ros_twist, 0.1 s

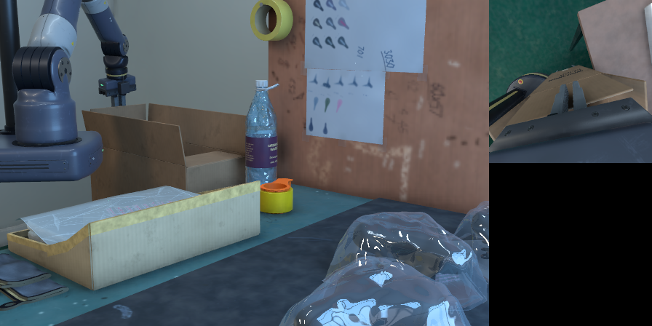R 165 487 934, -1 19 -98, 75 65 11, 12. Camera 461 -1511 1186, 5 98 -21, 100 -5 -1

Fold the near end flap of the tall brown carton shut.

twist: {linear: {x: 0.079, y: -0.100, z: -0.015}, angular: {x: 0.35, y: 0.40, z: 0.06}}
gripper: {position: 0.012}
